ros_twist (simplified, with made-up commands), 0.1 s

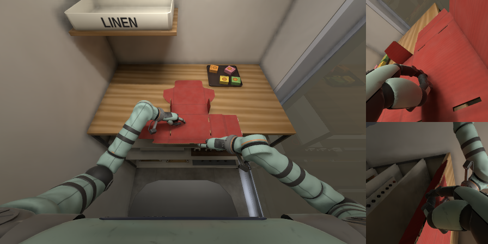R 335 -125 873, 51 -4 -86, 9 100 1, 0, tips 27 66 79, 28 94 101, 5 34 53. L 457 43 821, 5 -13 -99, -36 92 -14, 0, tips 28 -66 79, 23 -92 102, 4 -34 54. Base. Head 0 52. Camera 109 -1 1389, 54 0 -84, 0 -100 0

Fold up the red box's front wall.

right_twist: {linear: {x: 0.101, y: -0.010, z: 0.026}, angular: {x: 0.02, y: 0.19, z: -0.25}}
right_gripper: {position: 0.000}
right_thumb: {thumb_x: 0.000, thumb_y: 0.000, thumb_z: 0.000}
right_index: {index_x: -0.015, index_y: -0.002, index_z: 0.004}
right_middle: {middle_x: 0.000, middle_y: 0.000, middle_z: 0.000}
left_twist: {linear: {x: 0.003, y: 0.001, z: -0.002}, angular: {x: 0.00, y: 0.00, z: 0.00}}
left_gripper: {position: 0.000}
left_thumb: {thumb_x: 0.000, thumb_y: 0.000, thumb_z: 0.000}
left_index: {index_x: 0.000, index_y: 0.000, index_z: 0.000}
left_middle: {middle_x: 0.000, middle_y: 0.000, middle_z: 0.000}
cmd_vel: {linear: {x: 0.000, y: 0.000}, angular: {z: 0.00}}
head: {pan: 0.00, tilt: 0.00}
